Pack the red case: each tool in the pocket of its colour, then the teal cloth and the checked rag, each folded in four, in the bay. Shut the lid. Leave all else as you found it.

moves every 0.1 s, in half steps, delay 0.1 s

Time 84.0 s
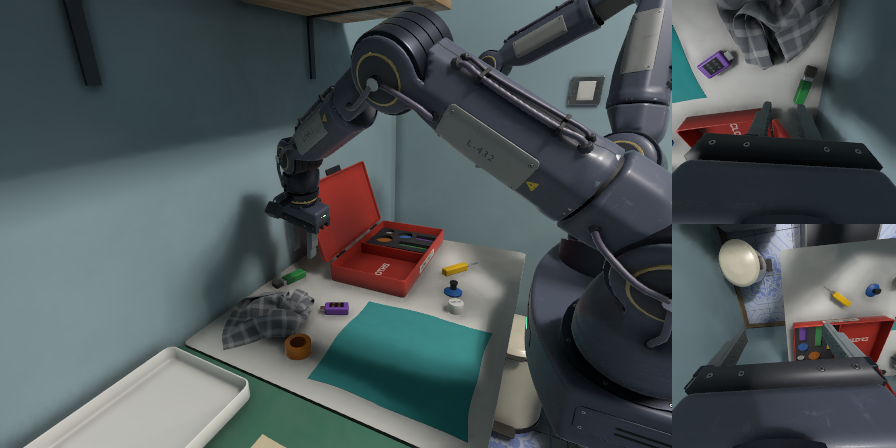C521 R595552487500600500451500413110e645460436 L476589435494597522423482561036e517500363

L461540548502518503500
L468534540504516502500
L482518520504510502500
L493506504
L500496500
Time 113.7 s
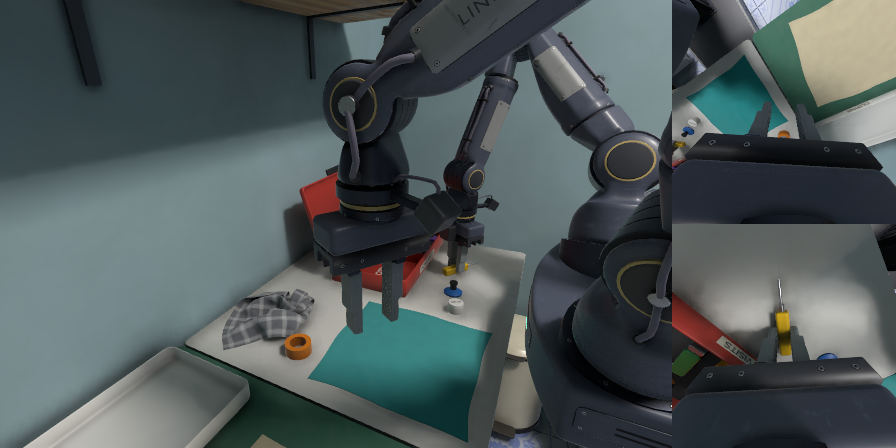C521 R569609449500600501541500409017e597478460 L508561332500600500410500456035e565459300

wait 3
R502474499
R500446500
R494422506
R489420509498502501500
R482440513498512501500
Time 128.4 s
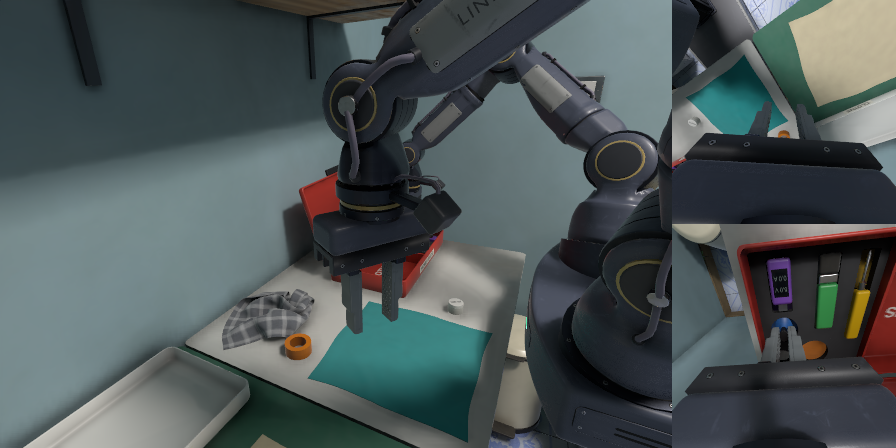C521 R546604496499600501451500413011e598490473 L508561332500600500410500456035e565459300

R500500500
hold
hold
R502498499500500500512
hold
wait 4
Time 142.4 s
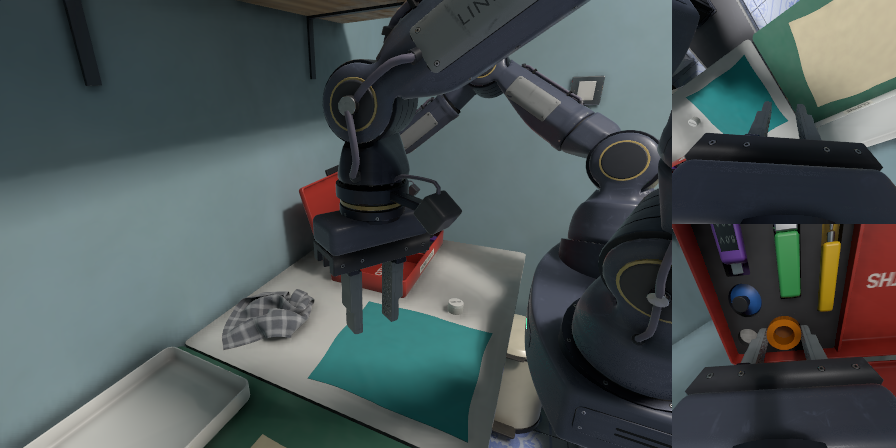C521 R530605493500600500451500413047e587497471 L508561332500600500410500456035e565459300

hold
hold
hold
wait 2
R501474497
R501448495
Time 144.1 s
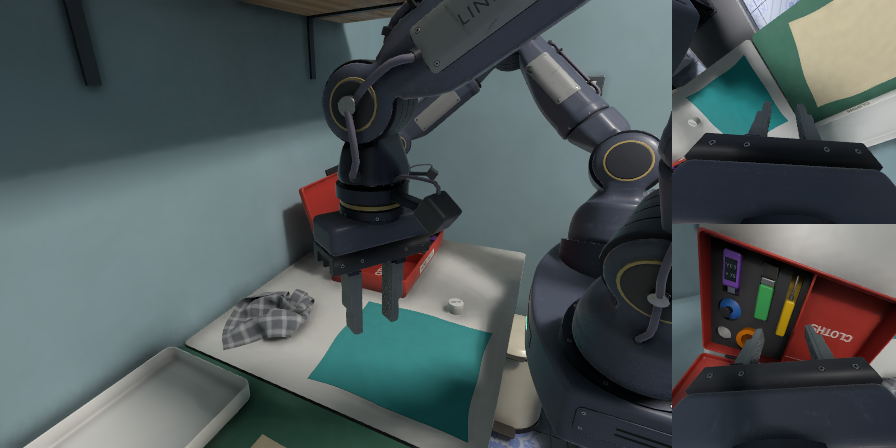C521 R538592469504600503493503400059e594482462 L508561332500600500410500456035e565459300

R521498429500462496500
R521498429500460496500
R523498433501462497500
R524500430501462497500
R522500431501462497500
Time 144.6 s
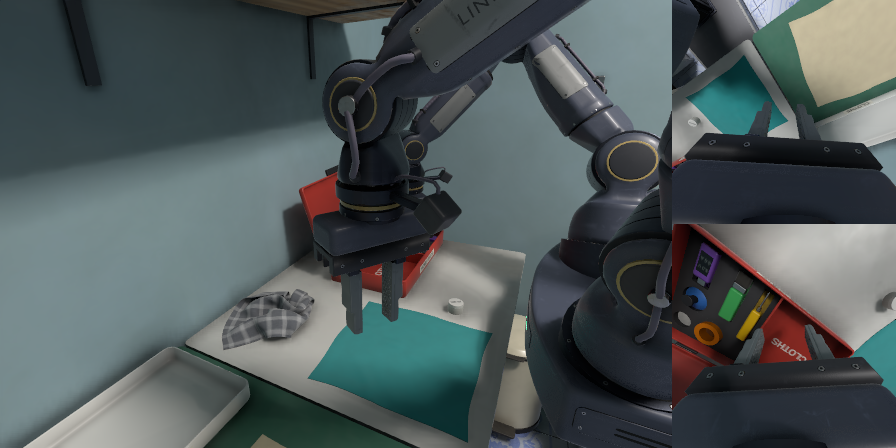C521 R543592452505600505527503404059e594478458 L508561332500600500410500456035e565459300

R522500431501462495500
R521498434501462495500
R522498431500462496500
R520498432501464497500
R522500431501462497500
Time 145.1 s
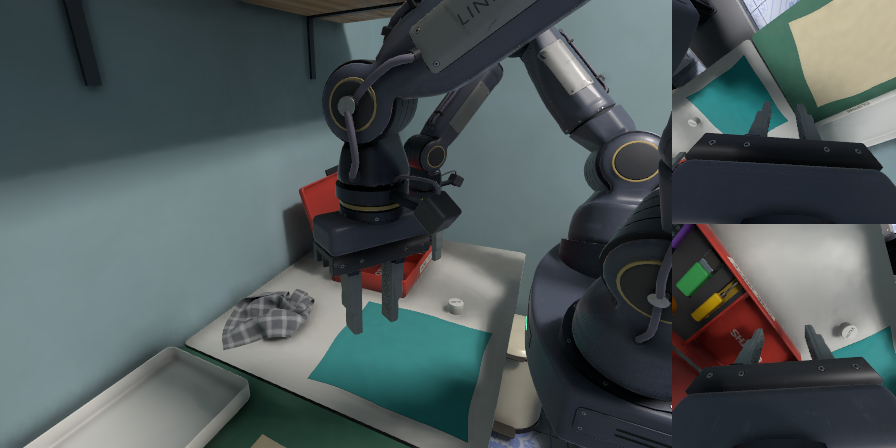C521 R548592435507599508558503418059e592475452 L508561332500600500410500456035e565459300

R520500432501462497500
R520500435500462496500
R519500445500462496500
R515502454500464496500
R515506451501472497500
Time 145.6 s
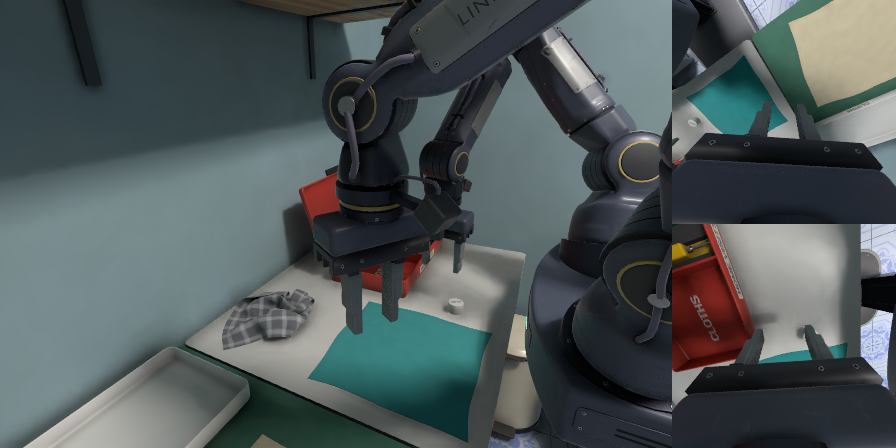C521 R553592420507599511581501442059e587475446 L508561332500600500410500456035e565459300

R518510443501478497500
R520518444
R516522453500496500500
R511516471
hold
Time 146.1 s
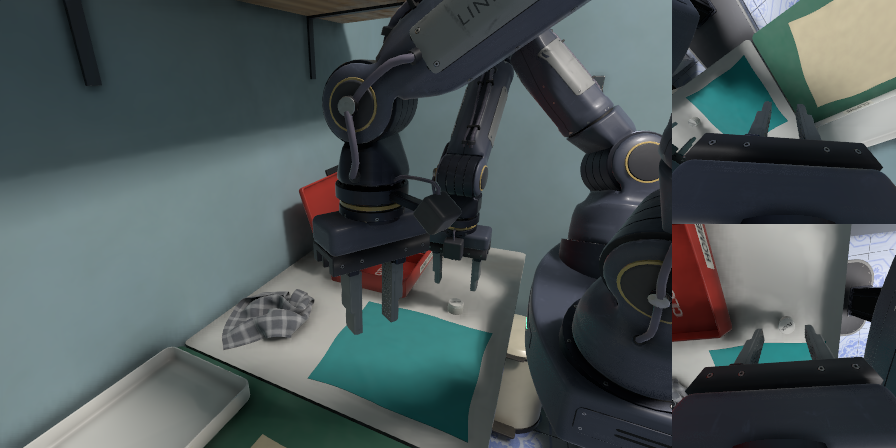C521 R556597408507599513587500451059e580476439 L507561332500600500410500456035e565459301

hold
R503500501
hold
hold
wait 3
R503516501
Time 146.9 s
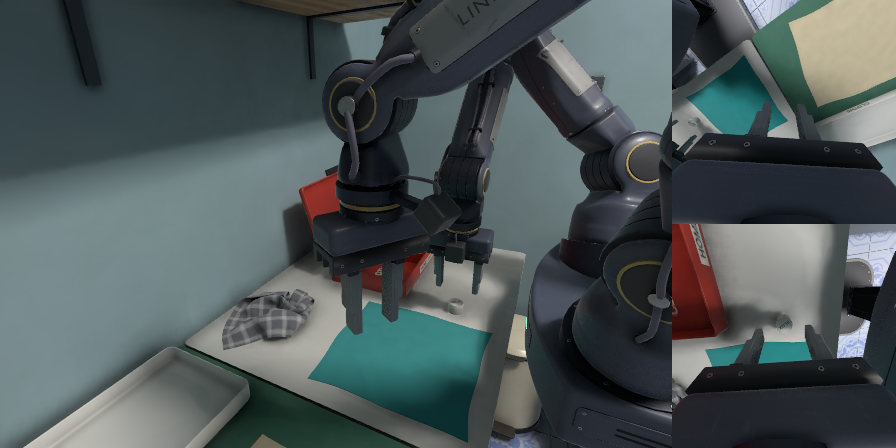C521 R557597407507599512587500451059e580477439 L508561332500600500410500456035e565459300

R502532503e475522501
R502540503
R501536502
R503532501
R504526500
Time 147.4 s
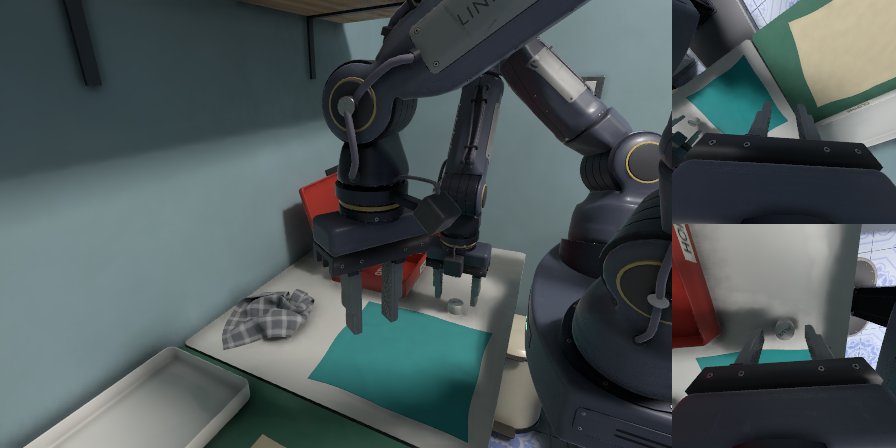C521 R556606408507599512587500451059e573482438 L507561332500600500410500456035e565460300

R503516501
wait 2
R503500501500500500460
R503500501500500500460
R503500501500500500460
hold
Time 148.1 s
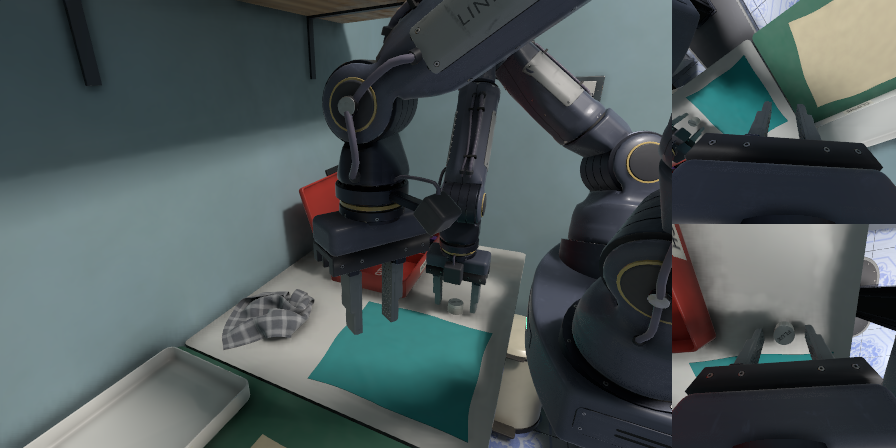C521 R557608408507599512587500451051e572483437 L507561332500600500410500456035e565460300

R502498499500500500460
R502498499500500500471
hold
hold
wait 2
R503472501
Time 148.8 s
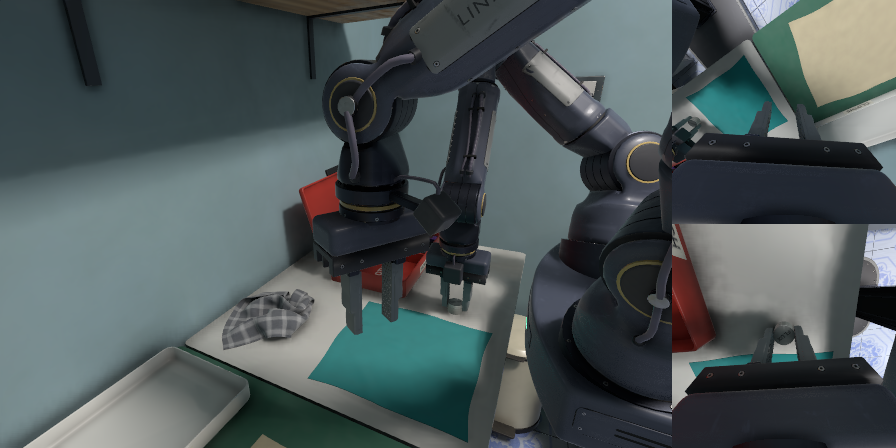C521 R557608408507599512587500451029e572483437 L507561332500600500410500456035e565460300

R501444502
R499422510
R498422524
R491440556
R485468585500500500500
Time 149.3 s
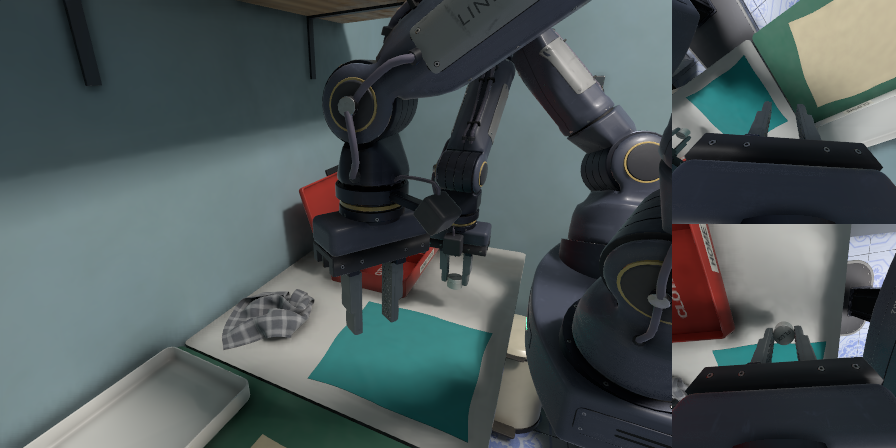C521 R555592413507599512587500451029e586474444 L508561332500600500410500456035e565459300

R481488606
R478496613
R479498617
R479498614
R479498614
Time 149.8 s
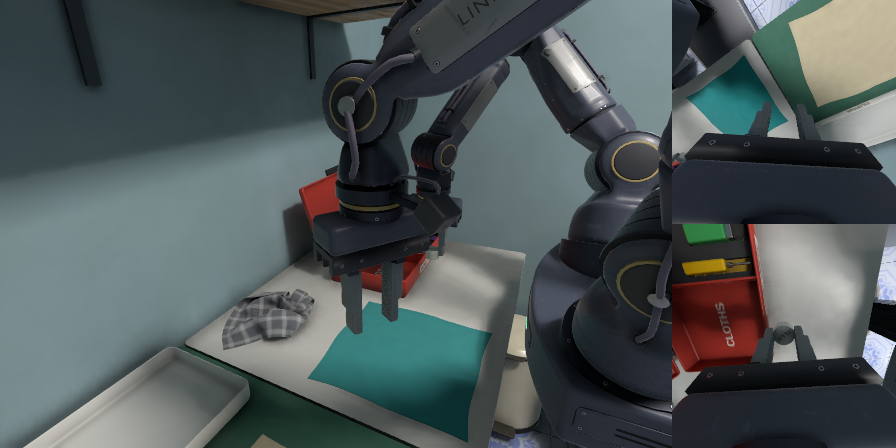C521 R549590441507599512587500451029e595476456 L508561332500600500410500456035e565460300

R478498613
R478500613
R478498613
R479498614
R478498613
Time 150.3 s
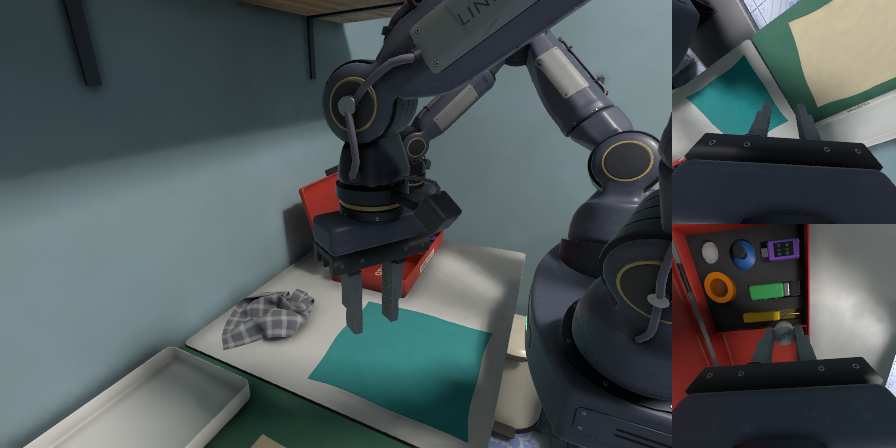C521 R543590470507599512587500451029e599481465 L508561332500600500410500456035e565460300

R479500610e502538538
R477500611
R480500607
R482500599
R486510575
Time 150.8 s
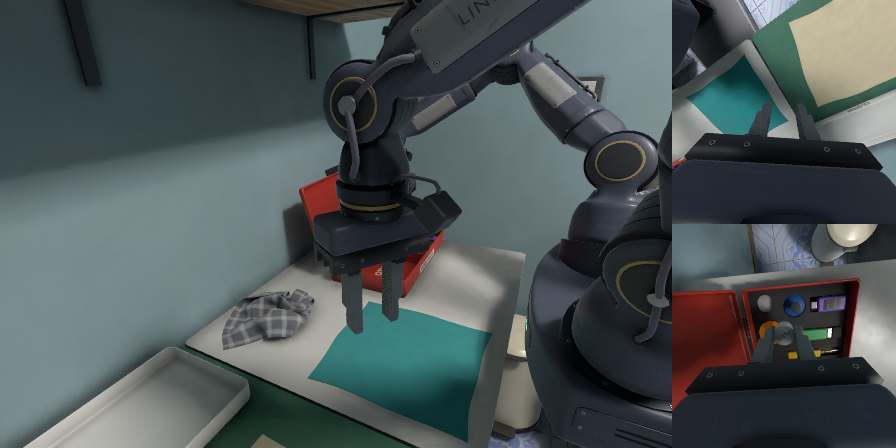C521 R537590498507599512587500451029e598491474 L508561332500600500410500456035e565460300

R490524550
R495536526
R497540511
R501526502
R502510499
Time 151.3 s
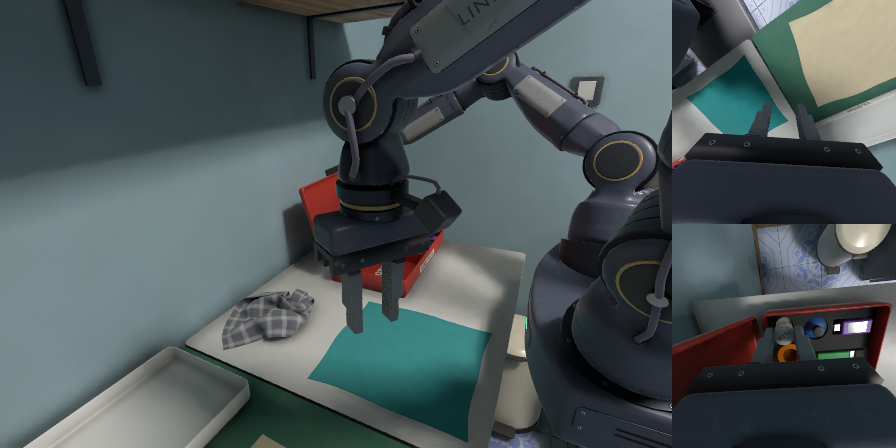C521 R536598505507599512587500451029e595499477 L508561332500600500410500456035e565460300

hold
hold
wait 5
R502504499495500503500
R502510496488500507500
R503516498484500509500
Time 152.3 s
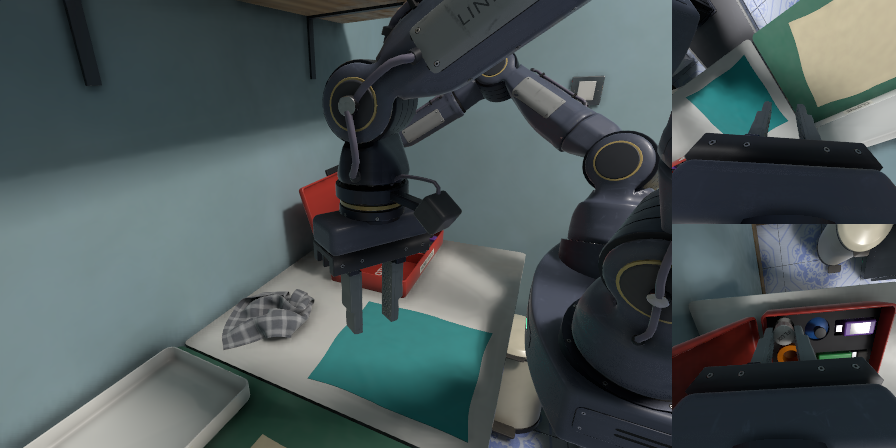C521 R536600505505600509587500451029e596500478 L508561332500600500410500456035e565460300

R502516499486500508500
R502514499491500505500
R502508499
hold
R503500501
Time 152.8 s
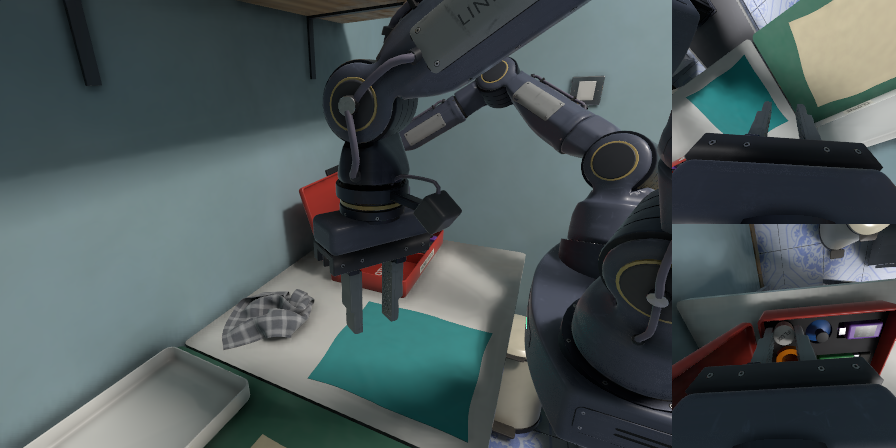C521 R536603505501600502587500451029e598503481 L508561332500600500410500456035e565460300

hold
R503500501503500498500
R500504500509500495500
R499506498512500493500
R501508497514500492500
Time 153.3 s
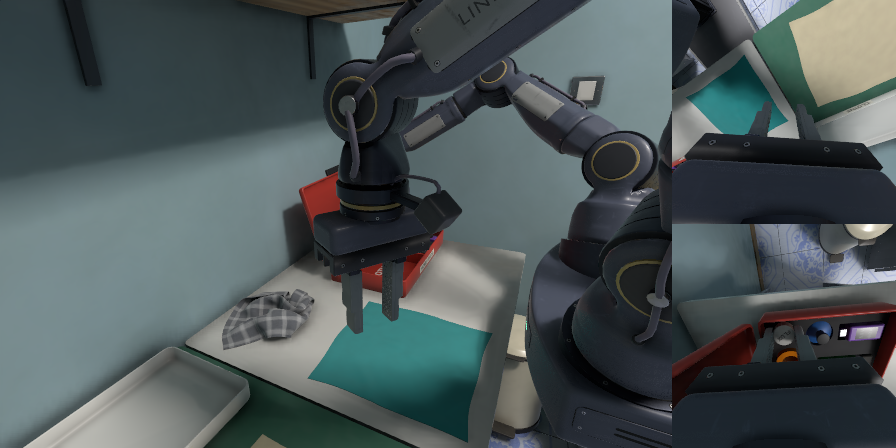C521 R536604506504600507587500451029e595502480 L508561332500600500410500456035e565460300

R501506497513500495500
hold
hold
hold
R502498499500500500510
hold
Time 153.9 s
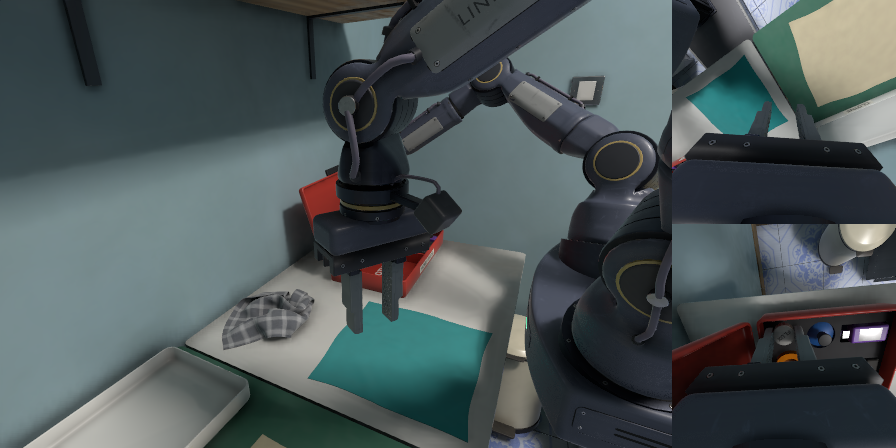C521 R536605505506599512587501451029e593502478 L508561332500600500410500456035e565460300

hold
hold
hold
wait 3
R502472499 L503506505500506500505
R501444495 L506516510500514500500
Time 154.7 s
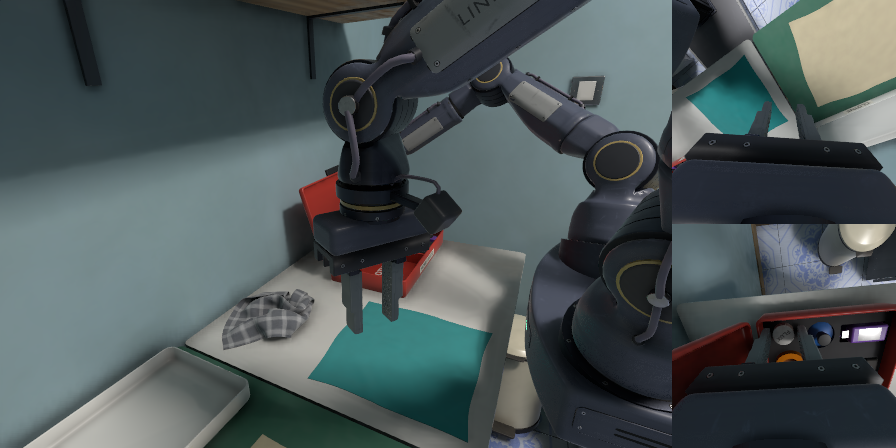C521 R536605505507599512587500451039e593501478 L508561332500600500410500456035e565460301

R501426478 L508524514500518500500
R501428455 L509526515500522500500
R502454425498498501500 L509530520500524500500
R501484400496498500500 L510532522500526500500
R501502383494500501500 L509534523501526502500
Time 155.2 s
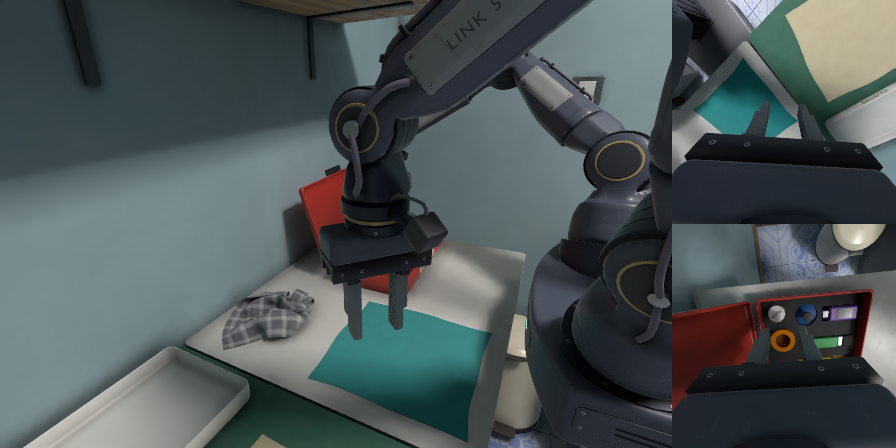C521 R536590494506599512587501451039e597489471 L509568337500600500404500473040e560459307

R500506382495500503500e494478478 L509532523501528502500
R501506383 L510532522500528500500
R503506380497500502500 L511532523500528500500
R502506381494500501500 L509534523500526500500
R502504381494498501500 L509534523501526502500e475504540
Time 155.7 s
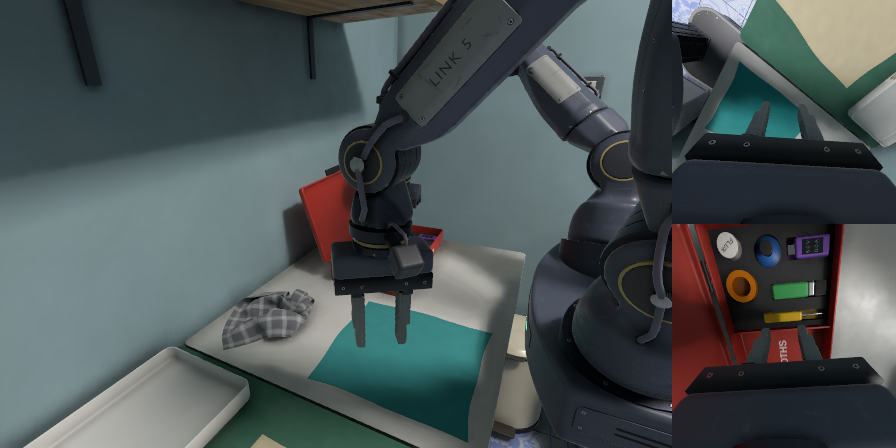C521 R536592464504600509587501451039e594483464 L511577343500600500400500498040e553460315

R502506381495498503500 L509534523501526502500
R502506381 L510532522500528500500
R502506378495500503500 L511534523500528500500
R500506382 L510532522500526500500
R503506382494500501500 L510532522500526500500
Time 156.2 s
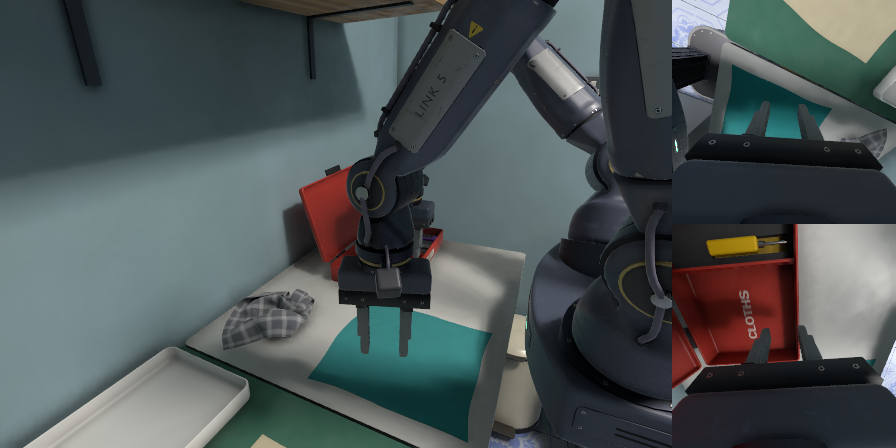C521 R537594434502600505588501452039e586481454 L513586349500600500402500522040e546462324

R502506381 L509532523501526502500
R503506382495498503500e458506453 L509530523503526501500
R503506387 L509526520502522499500
R502504406497500502500 L506522515500518500500
R499502428497500502500 L505518513500514500500
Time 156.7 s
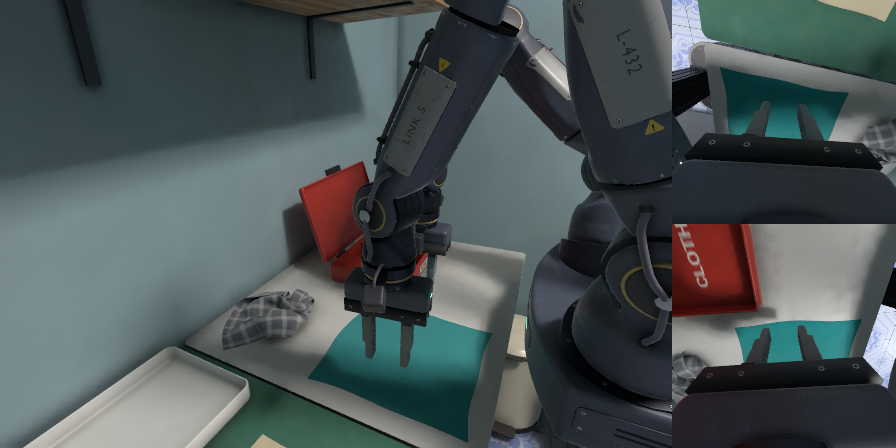C521 R537596404500600502588500453039e575481441 L515594355501600500409500542040e540465331

R501502462 L505510509501508502500
R503500485
hold
L502498499500500500500
hold
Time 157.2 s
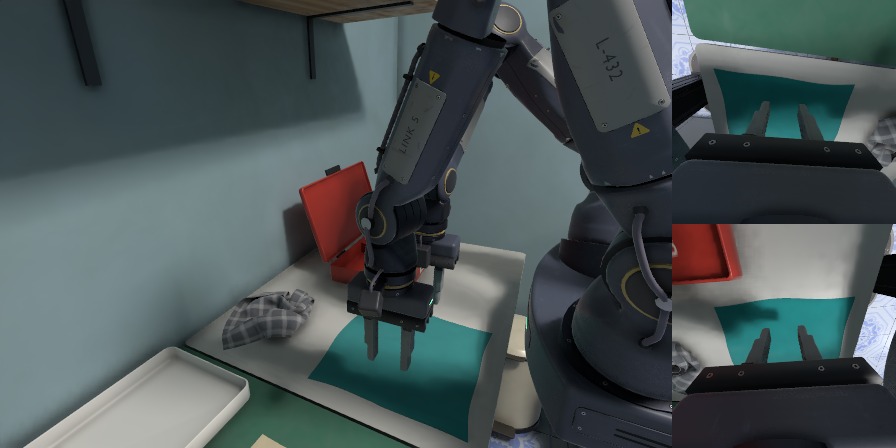C521 R537596397500600500588500453039e574482438 L516596356500600500412500547040e539466332

hold
L500498500
L499498498
R503500501
hold
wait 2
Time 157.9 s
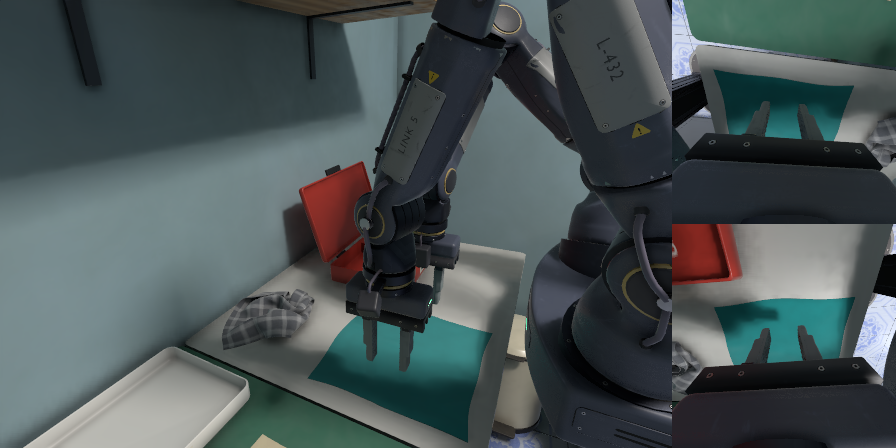C521 R537596397500600500588500453039e574482438 L515596356500600500412500547040e539466332

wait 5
R501524502 L502524499
R501550502 L502550499
R501560502 L500560500500502500500
R503554501 L500554500
R504542500 L502542499
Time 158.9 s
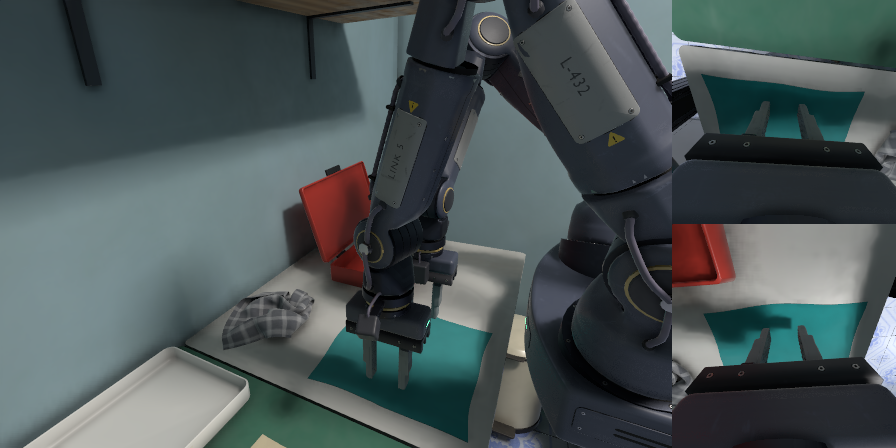C521 R537607397500600500588500453039e568487436 L515607355500600500412500548040e531473339

R503532501 L503532501
R503514501
R503504501 L502504499
hold
R501504502500500500490 L502504499500500500490
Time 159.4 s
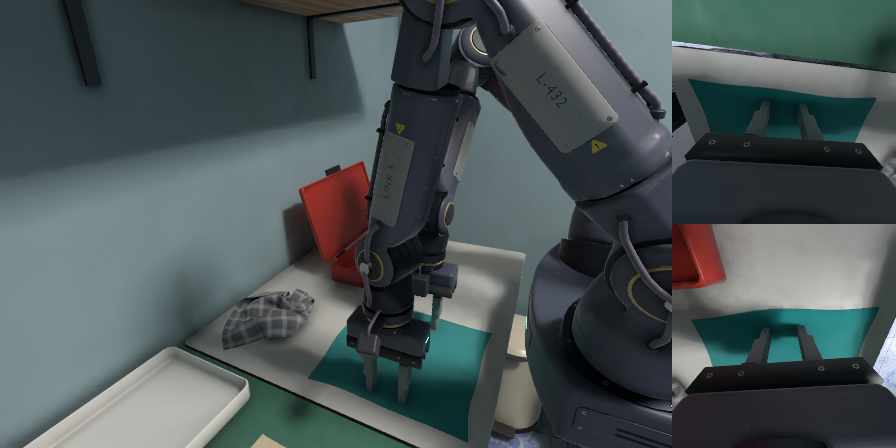C521 R537611397500600500588500453039e566489435 L515611355500600500412500547040e528476342

R501504502500500500490 L502504499500500500490
R503504501500500500490 L502502499500500500490
R503504501500500500490
R503504501500500500490
R503504501500500500490 L502502499500500500490
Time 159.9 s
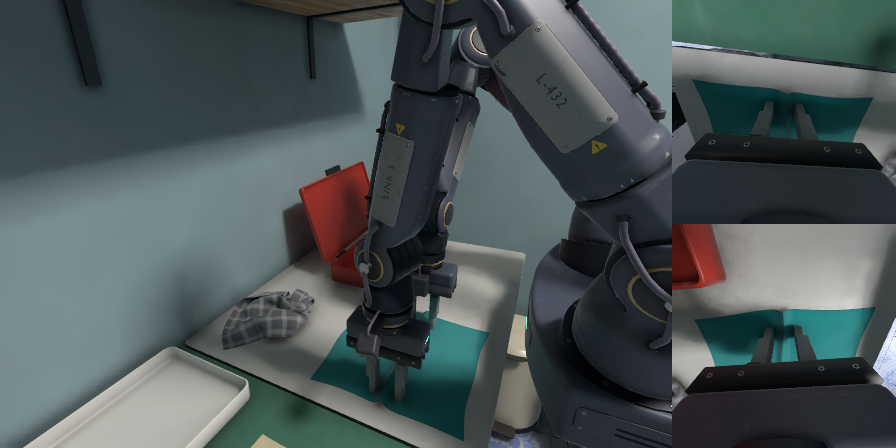C521 R537611397500600500588500453029e566489435 L515611355500600500412500548030e528476342

R503504501500500500490 L502502499500500500490
R503504501500500500490 L502502499500500500490
R501504502500500500490
R501504502500500500490 L503502501500500500490
R503504501500500500490 L503502501500500500490
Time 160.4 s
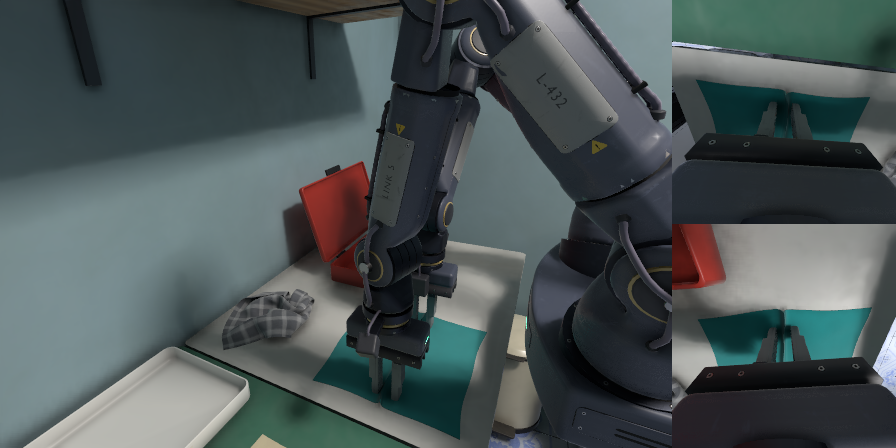C521 R537611397500600500588500453019e566489435 L515611356500600500412500548011e528476342

L502502499500500500495
L502502499500500500495
R501504502500500500494 L502502499500500500495
hold
hold
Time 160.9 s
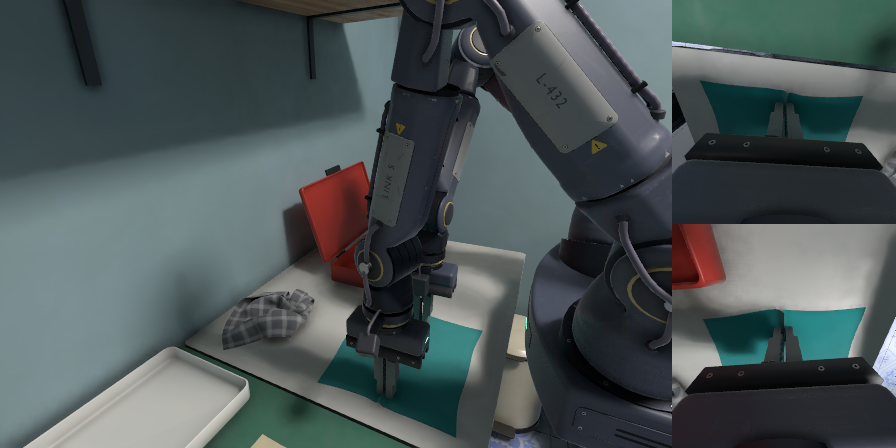C521 R537611397500600500588500453005e566489435 L515611356500600500412500548003e528476342

R503504501500500500495
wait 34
R503502501
R503500501 L502498499
R503496501 L502494499
R503492501 L503492501
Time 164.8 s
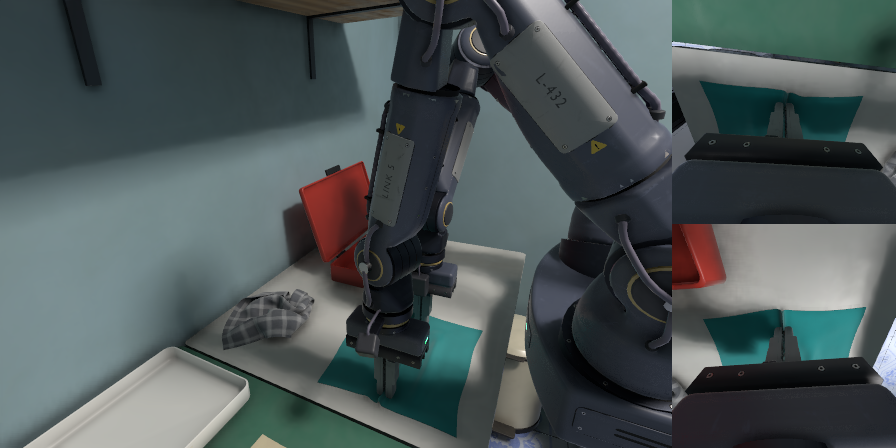C521 R537610398500600500588500453002e566489435 L515610355500600500412500548003e528476342

hold
hold
L502498499
hold
R502494499 L502494499
R502472499 L502472499
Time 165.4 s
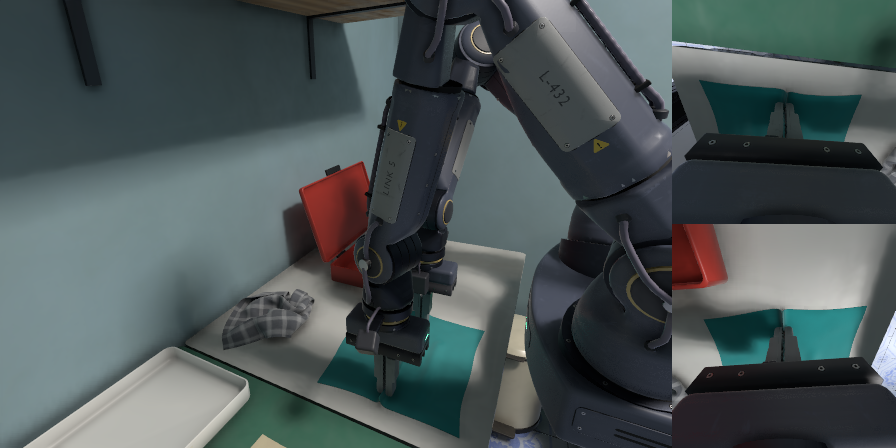C521 R537609398500600500588500453002e566489435 L515609356500600500412500548003e529475341

R503444501 L502446499
R503416501 L503416501
R503398501 L503396501
R500388500 L500388500
R491392501 L495392499500498500500
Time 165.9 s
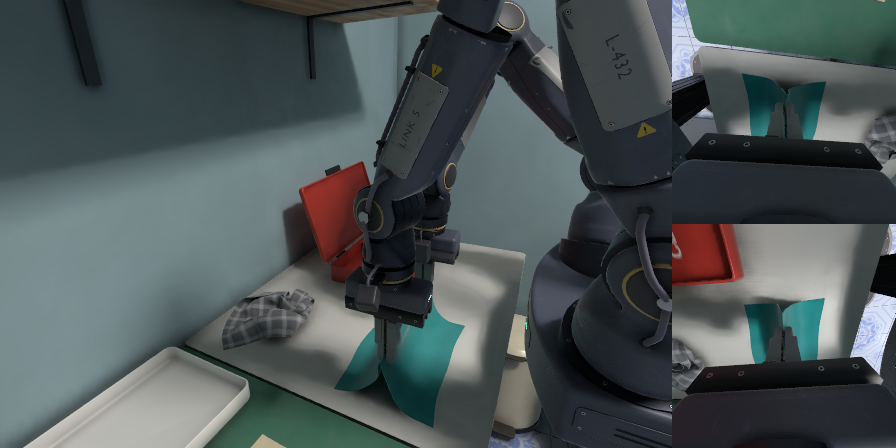C521 R537588398500600500588500453002e579478440 L515588355500600500412500548003e544463326

R470414504502490499500 L485414495500488500500
R446442506502478499500 L479442492500478500500
R429472509500468500500 L475470489499468498500
R417486509500464500500e457540509 L474484487499464498500e504498507
R412494508501462502500e448548503 L472492488500462500500
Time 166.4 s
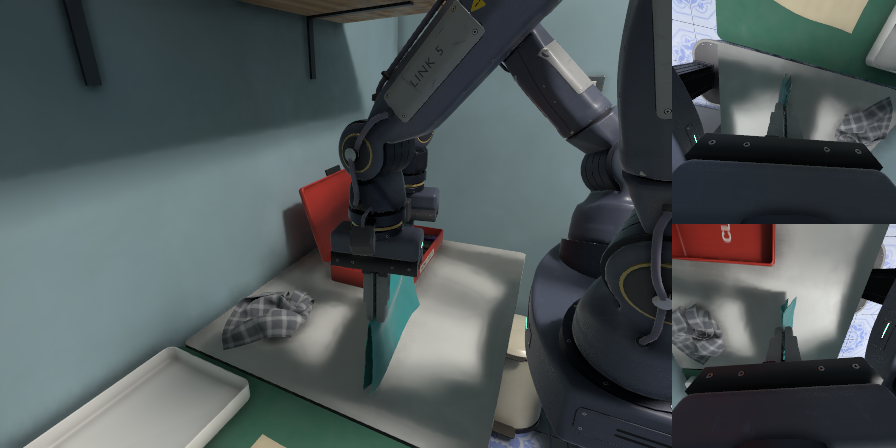C521 R523575399501600500596500471002e578480442 L509575353500600500404500529003e552460317

R408496506501462502500 L472496491498462501500
R408496501501462502500 L470498492498462501500
R407496499500462500500 L471498494500462500500
R408498498499462503500 L470496497500462500500
R410498497499462503500 L472496500500462500495
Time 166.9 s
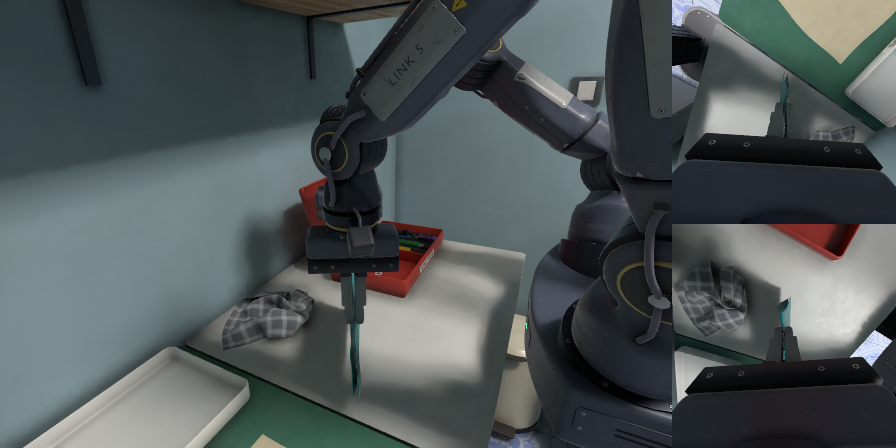C521 R499574399501600500600499504002e564493437 L501574351500600500400500495003e549461321

R419500497501462502500 L481500504500464500500
R438508497501466502500 L492506507500466500500
R481522504501480502500 L514522508500480500500
R521536511 L533536513
R543542514 L546544515
